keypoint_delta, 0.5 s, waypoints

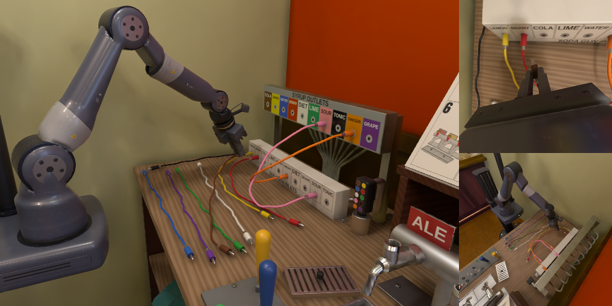R 36 367 1091, 37 87 33, 68 0 -74, 13. Base. Camera 1335, 0 32 95, 100 0 0

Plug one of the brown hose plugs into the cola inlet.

R535534530535499461507499473 B500500500
